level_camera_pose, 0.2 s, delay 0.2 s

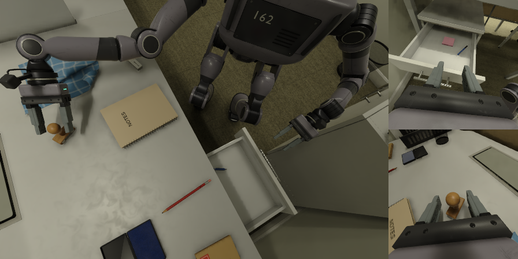R -334 531 165, 10 56 -82, -99 0 -11, 62. L 428 658 180, -69 54 -48, -55 4 83, 46. Camera 848, 11 94 32, 99 -12 0
R416633291510556418401500489062 L607665295431554452445504583046

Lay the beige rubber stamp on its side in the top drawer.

R416633291510556418401500489022
